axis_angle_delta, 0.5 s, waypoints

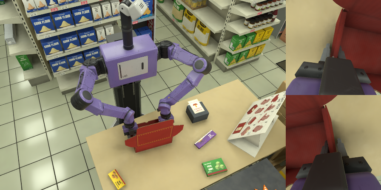R 421 -123 823, 39 -2 -92, -6 -100 0, 27. L 436 122 821, 38 -2 -92, -6 -100 0, 24. Base. Camera 1141 -296 2181, -60 21 -77, 35 94 -1

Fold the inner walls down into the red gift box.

right position: -0.8 -0.4 8.6; rotation: 0.02 1.00 0.00 12.5; gripper: 4.0
left position: 0.1 0.0 1.2; rotation: -0.05 -0.99 -0.12 1.0; gripper: 2.7
base: 0.0 0.0 0.0
